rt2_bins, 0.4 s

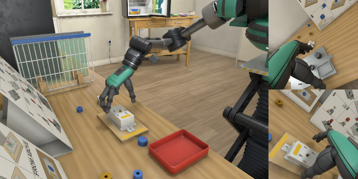R 545 -290 84, -1 1 -100, 100 -1 -1, 96, tips 15 -9 124, 24 103 125, 7 103 125, -10 40 66, -21 40 59. L 456 246 210, 0 0 -100, -100 0 0, 96, tips 15 12 123, 21 -106 124, 4 -106 125, -13 -107 122, -28 -104 102. Base. Camera 849 259 420, -51 -76 -41, -83 56 -2

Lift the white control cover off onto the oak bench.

0 128 127 116 128 128 128 48 128 138 129 128 120 128 128 119 128 128 128 128 128 127 129 128 128 128 128 128 128 0 128 128 128 128 128 128 128 128 128 128 128 128 128 128 128 128 128 128
